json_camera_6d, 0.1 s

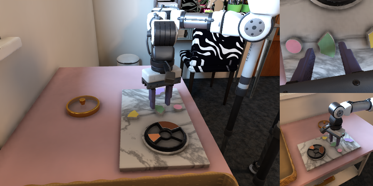R 66 32 662, 1 86 50, -93 19 -32, 44. Base. Camera 413, 0 -86 -51
{"arm": {"position": [0.066, 0.032, 0.662], "rotation": [0.371, 0.466, -0.803, -0.929, 0.193, -0.317], "gripper": 0.044}, "base": [0.000, 0.000, 0.000]}

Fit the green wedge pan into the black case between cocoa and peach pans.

{"arm": {"position": [0.066, 0.035, 0.664], "rotation": [0.371, 0.467, -0.802, -0.928, 0.194, -0.317], "gripper": 0.044}, "base": [0.000, 0.000, 0.000]}
